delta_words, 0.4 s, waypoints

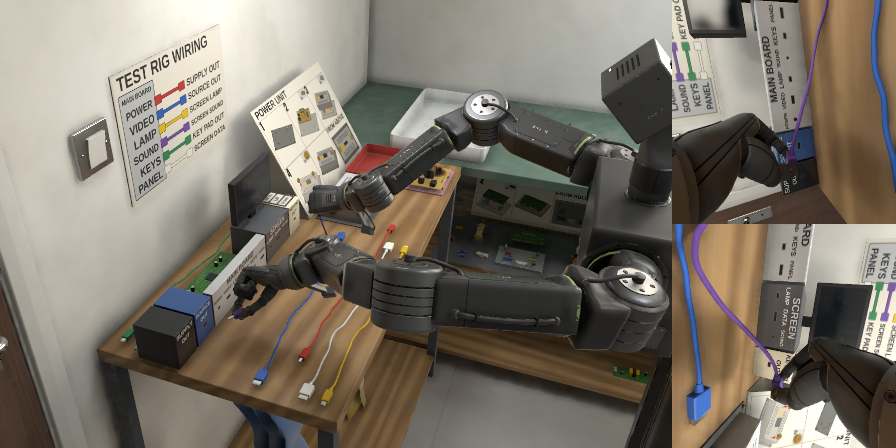R -33 775 1310, -12 63 76, -99 -6 -12, 2, tips 12 29 105, 13 49 106, 5 38 54, -9 35 48, -18 35 44. L -173 775 943, -61 64 -47, 64 5 -76, 2, tips 11 -28 104, 14 -49 106, 5 -38 54, -8 -36 48, -18 -35 44. Base. Camera 851, 0 53 85, 100 -1 0

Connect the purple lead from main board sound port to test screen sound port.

R left 9 up 13 near 14 ccw 21 tipright 1 close 2t502513496i502487495m500500499r500500500l500500499 L right 16 up 14 away 50 cw 21 close 2t501488496i502512495m500500499r499500499l500500499 B500500500
